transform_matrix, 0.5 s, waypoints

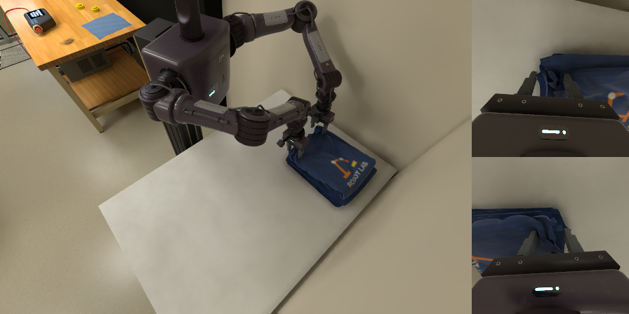R 489 93 72, 17 7 -98, -93 33 -14, 55. L 541 285 72, 16 2 -99, 93 -33 14, 55. Base. Camera 531 -555 942, -26 47 -84, 87 49 0
right matrix: -0.315 -0.934 0.168 0.489 -0.942 0.330 0.067 0.093 -0.118 -0.137 -0.983 0.072; gripper: 0.055
left matrix: 0.321 0.934 0.157 0.541 0.945 -0.327 0.018 0.285 0.068 0.143 -0.987 0.072; gripper: 0.055
base: 0.000 0.000 0.000

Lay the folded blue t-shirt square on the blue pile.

right matrix: -0.316 -0.933 0.171 0.480 -0.941 0.331 0.066 0.097 -0.118 -0.140 -0.983 0.072
left matrix: 0.322 0.935 0.151 0.531 0.944 -0.328 0.019 0.288 0.067 0.136 -0.988 0.072
